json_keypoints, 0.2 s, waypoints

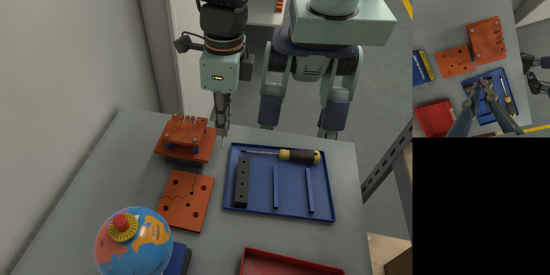R 503 -277 175, 2 1 -100, -99 10 -2, 8. Base. Camera 902 -241 589, -65 -12 -75, -15 99 -3
{"arm": {"points": [500.9, -278.0, 295.2, 516.7, -278.4, 175.4, 489.2, -275.6, 175.0]}, "base": [0.0, 0.0, 0.000]}

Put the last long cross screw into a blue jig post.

{"arm": {"points": [459.4, -305.9, 310.2, 470.0, -306.3, 190.2, 450.1, -304.3, 190.1]}, "base": [-0.1, 0.0, 0.000]}
